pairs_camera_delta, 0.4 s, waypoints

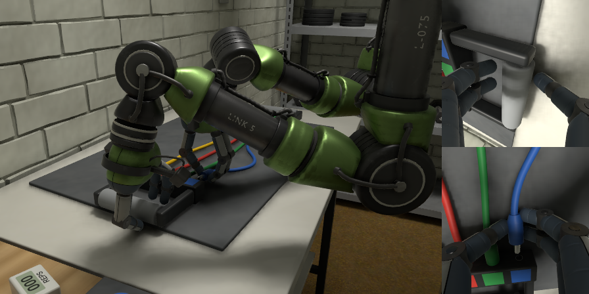R -25 50 752, 7 94 33, 89 9 -45, 10, tips 0 -14 143, 12 13 146, -12 12 145. L -118 99 623, 3 68 73, -45 67 -60, 43, tips 0 30 145, 12 -29 146, -12 -29 146. Base. Camera 349, 1 -93 -36

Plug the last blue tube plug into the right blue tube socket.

R: position x=-2 y=+2 z=-4 rotation rx=+3.9 ry=+0.3 rz=-2.2 grip=-10 thumb thumb_x=+0 thumb_y=+34 thumb_z=-22 index index_x=+0 index_y=-30 index_z=-17 middle middle_x=+0 middle_y=-28 middle_z=-15 | L: position x=+3 y=+1 z=-4 grip=-8 thumb thumb_x=+0 thumb_y=-4 thumb_z=+0 index index_x=+0 index_y=+4 index_z=+0 middle middle_x=+0 middle_y=+5 middle_z=+0 | base forward=+0 left=+0 turn_left=+0.0
